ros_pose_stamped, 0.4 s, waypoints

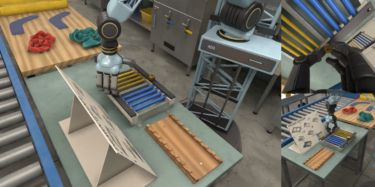R 610 -317 856, 0 0 -100, 92 38 0, 15, tips 0 -20 175, 30 14 178, 0 18 178, -30 3 173. Base. Camera 1130 180 1415, -65 -42 -63, -58 81 5
pose: {position: {x: 0.6097, y: -0.3167, z: 0.8561}, orientation: {x: 0.557, y: 0.831, z: 0.001, w: 0.000}}
gripper: {position: 0.0147}
thumb: {thumb_x: 0.0000, thumb_y: -0.0199, thumb_z: 0.1750}
index: {index_x: 0.0303, index_y: 0.0141, index_z: 0.1780}
middle: {middle_x: 0.0000, middle_y: 0.0182, middle_z: 0.1780}
ring: {ring_x: -0.0303, ring_y: 0.0033, ring_z: 0.1730}
base: {forward: 0.0000, left: 0.0000, turn_left: 0.000}

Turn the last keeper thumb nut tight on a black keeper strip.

pose: {position: {x: 0.5991, y: -0.3149, z: 0.8568}, orientation: {x: 0.854, y: 0.521, z: -0.001, w: 0.001}}
gripper: {position: 0.0003}
thumb: {thumb_x: 0.0000, thumb_y: 0.0037, thumb_z: 0.1640}
index: {index_x: 0.0303, index_y: -0.0014, index_z: 0.1715}
middle: {middle_x: 0.0000, middle_y: 0.0025, middle_z: 0.1719}
ring: {ring_x: -0.0303, ring_y: 0.0031, ring_z: 0.1730}
base: {forward: 0.0001, left: 0.0000, turn_left: 0.000}
